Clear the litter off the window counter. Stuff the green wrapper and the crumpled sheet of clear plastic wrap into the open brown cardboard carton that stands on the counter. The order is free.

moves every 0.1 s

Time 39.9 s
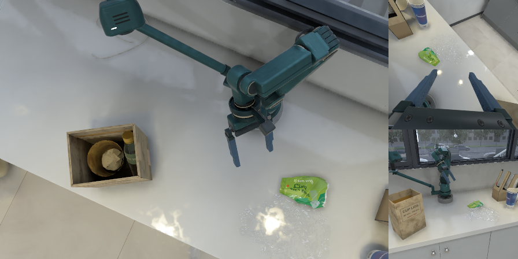C582 R534733266520578441409492458080

hold
R502504493497499498500
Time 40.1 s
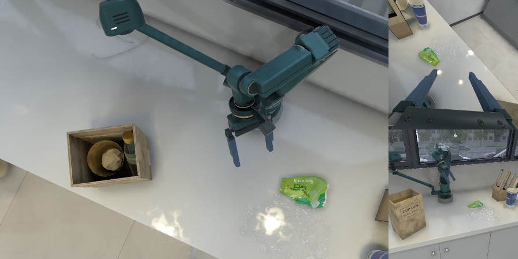C582 R534733266520578441410492458080

R506511482493498496500
R512519468488496492500
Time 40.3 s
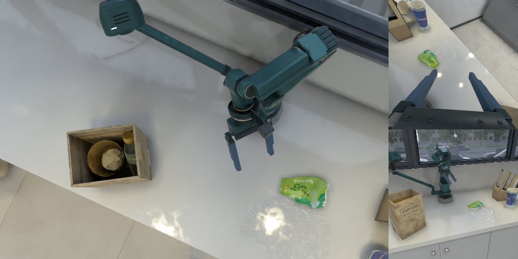C582 R535735262524574437410492457080

R519525457484495490500
R523528451483494488500
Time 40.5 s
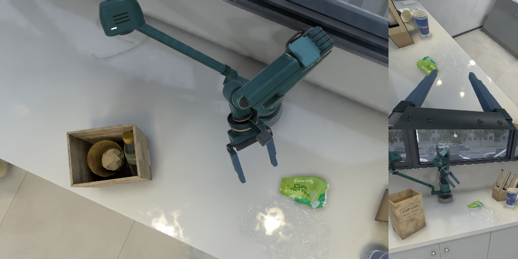C582 R539739254531566431411494455080

R525531449485493489500
R526533450490493491500
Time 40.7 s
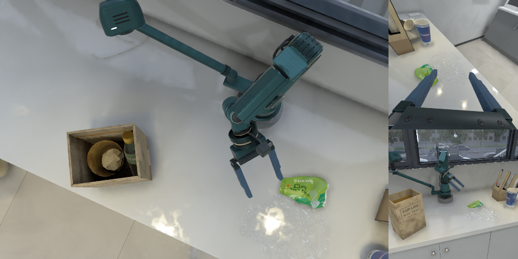C582 R544745245539557428413496451080

R527536452494493494500
R528538454498493496500
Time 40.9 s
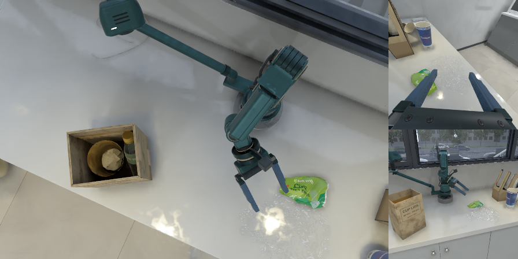C582 R549751237544554428415498447080

R528540456499492498500
R529542458500492499500
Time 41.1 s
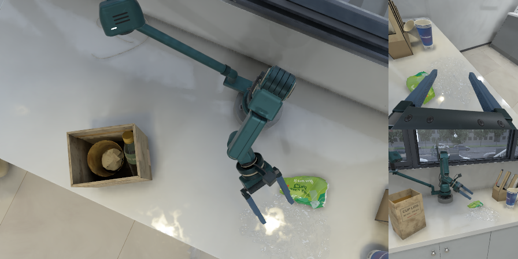C582 R554758229548553430418499443080

R529544459500493499500
R526544463500493500500
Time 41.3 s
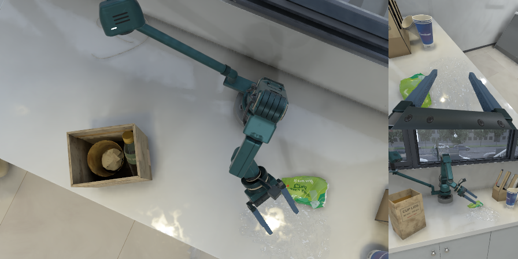C582 R559766222551553433421500439080

R522543469500494500500
R516538476500495500500
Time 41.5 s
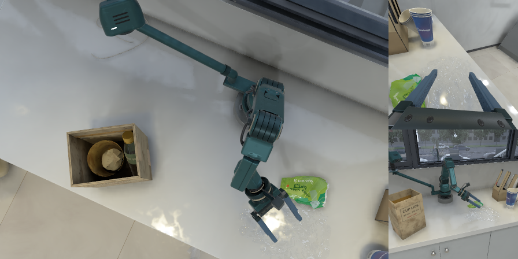C582 R563774217554553435423500436080

R511531483500496500500
R507521489
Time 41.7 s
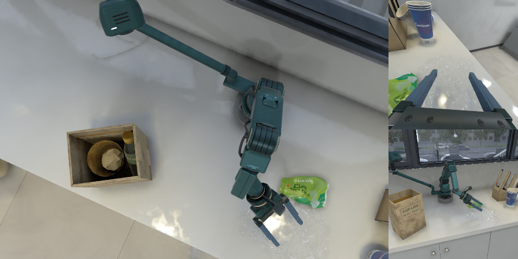C582 R565779214556553436425500434080

hold
hold
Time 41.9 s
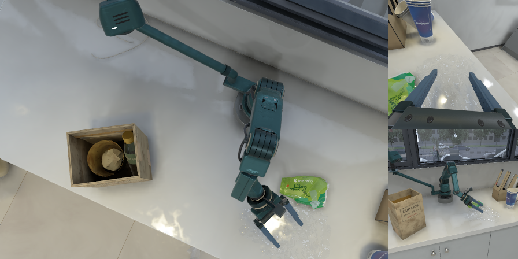C582 R565781213556553436425500434080

hold
R500502499
R502511497
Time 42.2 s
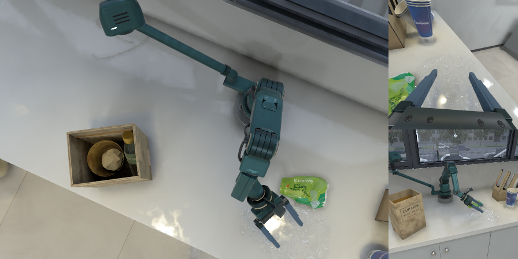C582 R565781213556553436425500434080

R504520495
R505525494
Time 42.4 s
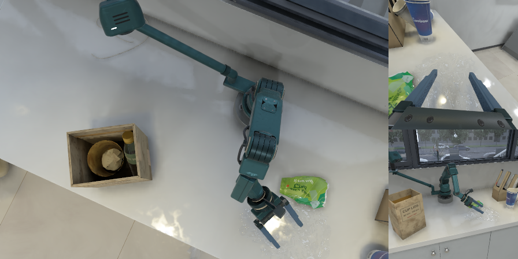C582 R566784212556553436425500434080

R504524495
R502519497
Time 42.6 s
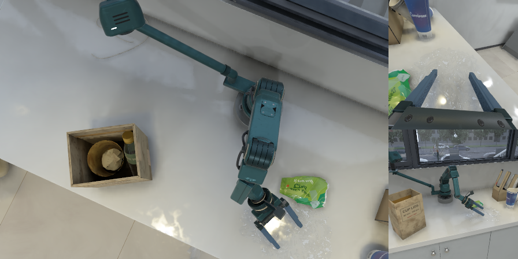C582 R567788211556553436425500434080

R501514499
R500509500
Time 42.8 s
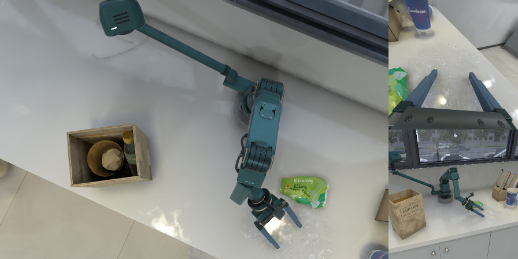C582 R567791211556553436425500434080

R500505500500500500490
R499503501500500500490
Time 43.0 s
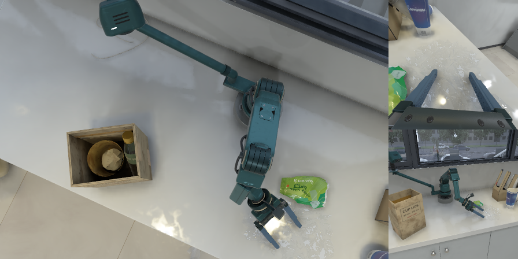C582 R567792211556553436425500434075

R498502502500500500490
R498502503501500500490
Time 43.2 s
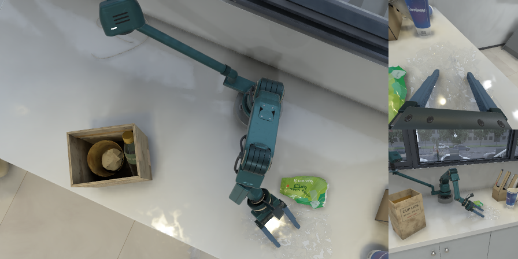C582 R567792211556552436425500434070

R498502503501500501490
R498503503501500501490
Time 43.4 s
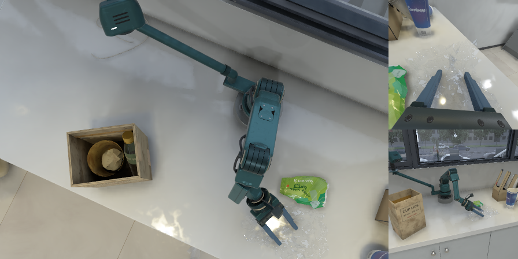C582 R566792212556552436425500434056

R498502504501500500490
R498501503501500500490
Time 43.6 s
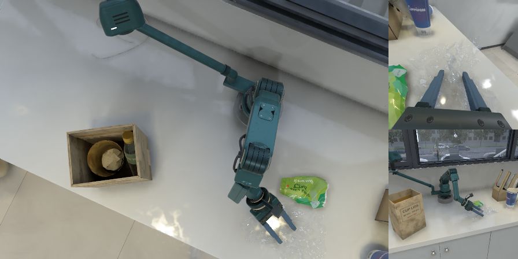C582 R566792212556552436425500434046

R499499502501500500490
R498494501501501501490
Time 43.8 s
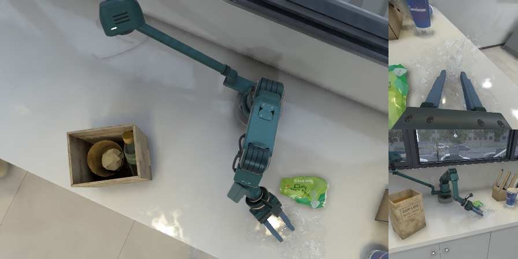C582 R566792212556553436425500434036

R495488500501502501490
R490477500501505501490
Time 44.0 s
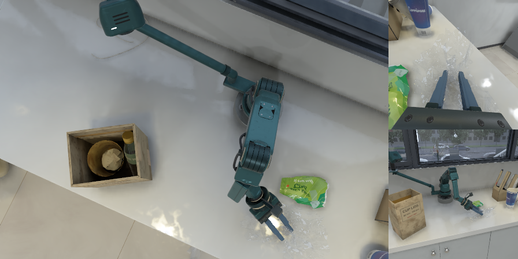C582 R565790213555553436424500435026

R485467501502507501490
R479460503502509502490
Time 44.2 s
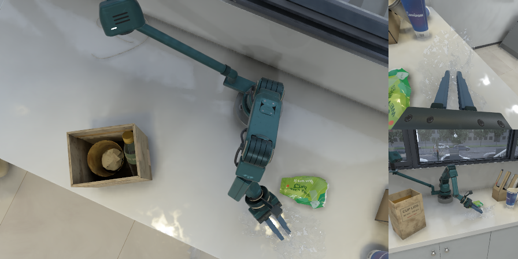C582 R563785213552554434422500438016

R475459505501510502492
R476465506501509502495
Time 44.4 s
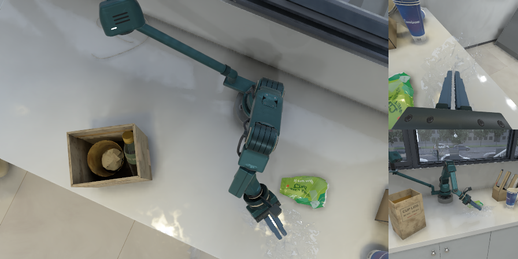C582 R559778213548556432418500443006

R480474505501507501500
R488485503501504501500
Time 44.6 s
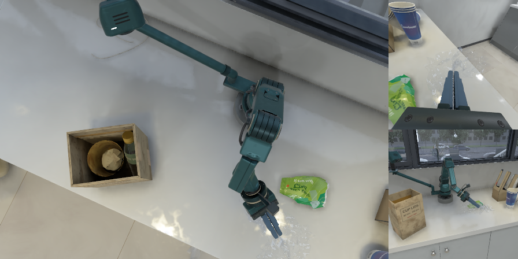C582 R555773214544556430416499446002

hold
R498498500500501500500
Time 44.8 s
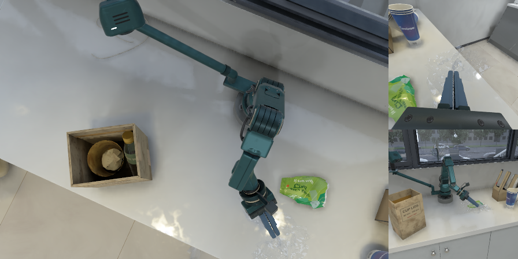C582 R553771215542557430415499448002

R500500500
hold
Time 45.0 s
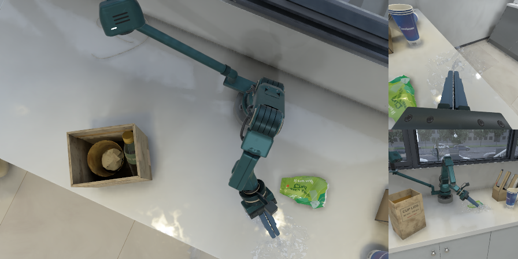C582 R553771215542557429414499448002

hold
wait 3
R498498500
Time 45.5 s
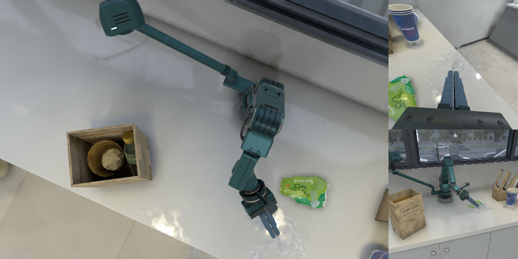C582 R553771215542557429414499448002

R489490503500503501500
R477479506500507502500
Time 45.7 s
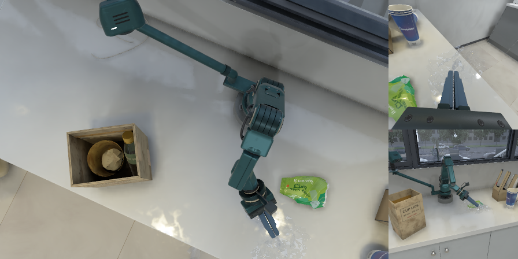C582 R552770215541557429414499449002

R462468511500512502500
R451462514500515503500
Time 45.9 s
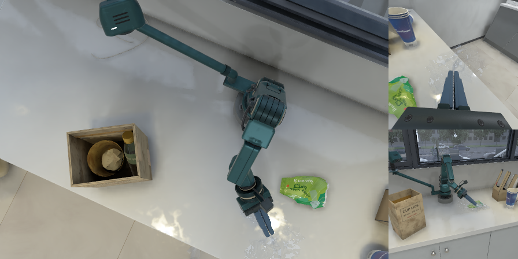C582 R548766216538557427412498453002

R445459517499517503500
R442458518499518503500
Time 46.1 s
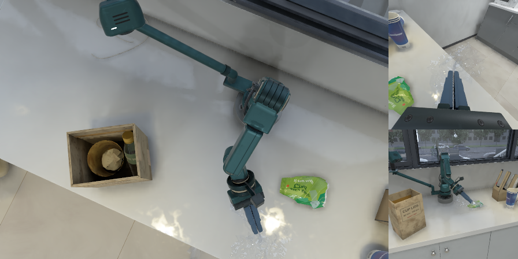C582 R537757219528558423407496463002

R442457519499518503500
R442457520500518503500
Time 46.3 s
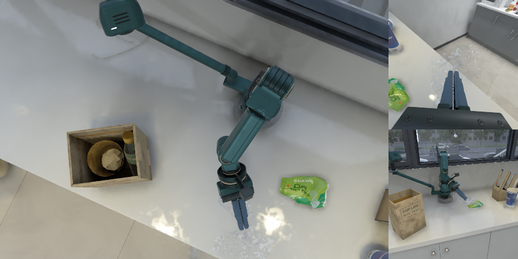C582 R527750222519557420404494474002

R442456521500519503500
R443456522500519503500
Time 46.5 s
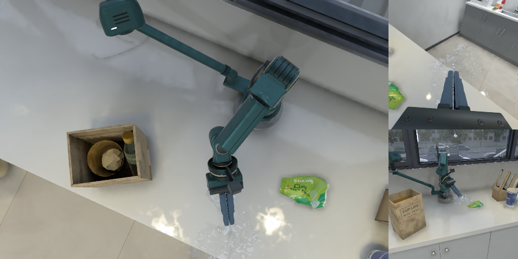C582 R519744225511558419402493481002

R443455524500519503500
R444456525501520502500
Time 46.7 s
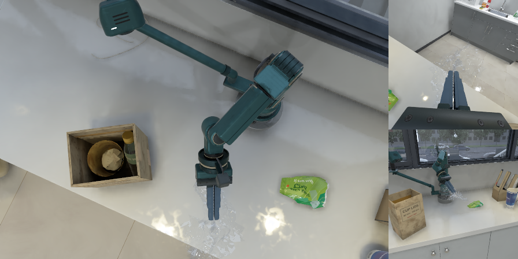C582 R506734230499558418401491495002

R444457527501521501500
R444458529501521501500
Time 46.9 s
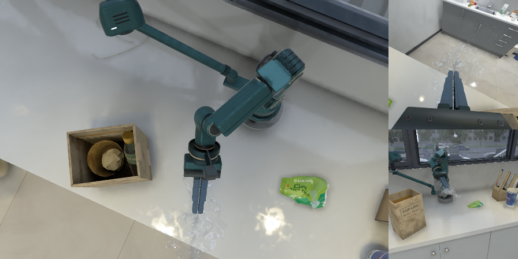C582 R499728233491558419401490504002

R442461532502522500500
R441465534503523500500
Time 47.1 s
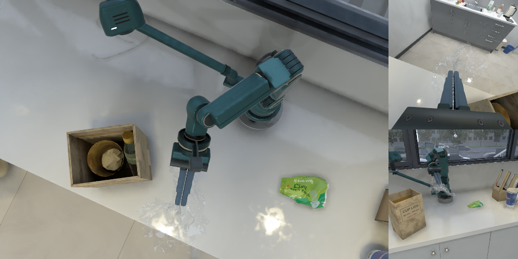C582 R487719239478559422402490520002

R439472536503524499500
R438478538504524498500
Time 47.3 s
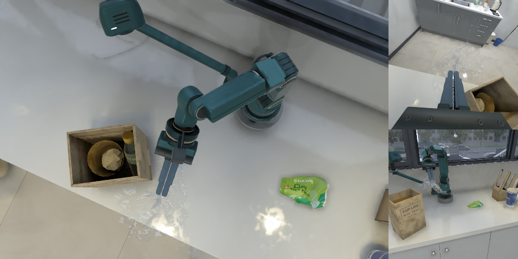C582 R479715244471560426405490530002

R436486539505524498500
R435495539507523497500
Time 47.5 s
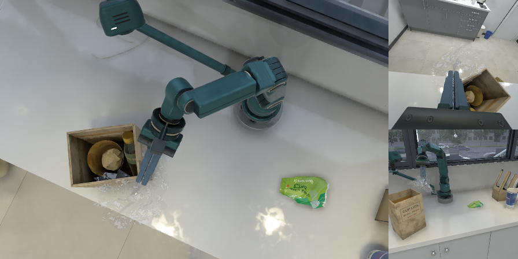C582 R465711252459563434412491546002

R435510536508522496500
R438524531510520495500
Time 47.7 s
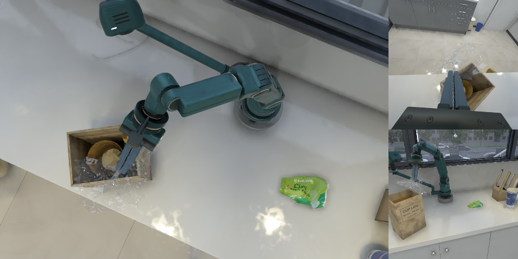C582 R456711257454566441416490554002

R447541522511517494500
R457552513512513492500
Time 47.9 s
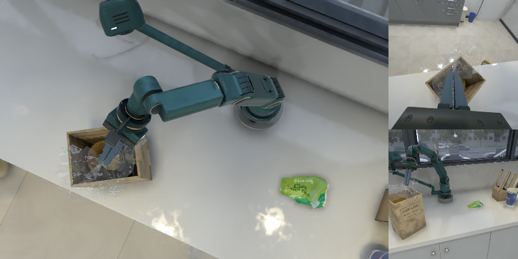C582 R444717263449572453425489565002

R471556504511509491500
R481554499510506491500
